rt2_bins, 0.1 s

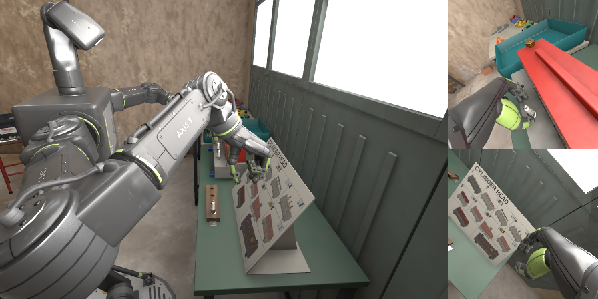R 412 -326 1136, -1 0 -100, 100 1 -1, 25, tips 15 27 124, 24 67 126, 6 67 125, -10 40 66, -21 39 60. L 581 425 923, 26 -8 -96, -26 -96 1, 37, tips 16 -18 125, 23 -69 125, 6 -70 125, -10 -40 66, -21 -39 60. Base. Camera 204 -731 1403, 32 86 -40, 94 -34 3

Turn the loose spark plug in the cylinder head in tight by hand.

0 128 128 128 128 128 128 189 128 128 128 128 128 128 128 128 128 128 128 128 128 128 128 130 132 128 128 128 128 177 128 128 128 128 128 128 128 128 128 128 128 128 128 128 128 128 128 128
